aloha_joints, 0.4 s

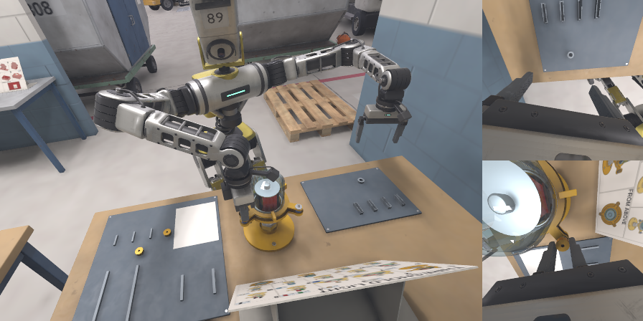R joints 121 36 -127 97 -66 71 155, 468 -192 162, 0 0 -100, 96 -29 0, 26. L joints 111 60 -109 91 -79 89 -9, 466 347 178, 0 0 -100, -62 -79 0, 110. Torso joints 369. Base. Camera 850 -358 676, -71 33 -63, 49 87 -10
[1.939, 1.049, -1.907, 1.593, -1.387, 1.556, -0.154, 1.00, 2.119, 0.632, -2.225, 1.686, -1.153, 1.242, 2.703, 0.23, 0.369, 0.000, 0.000, 0.000]

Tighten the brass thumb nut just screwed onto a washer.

[1.940, 1.049, -1.907, 1.592, -1.386, 1.556, -0.154, 1.00, 2.038, 0.676, -2.110, 1.685, -1.228, 1.311, 1.848, 0.36, 0.369, 0.000, 0.000, 0.000]
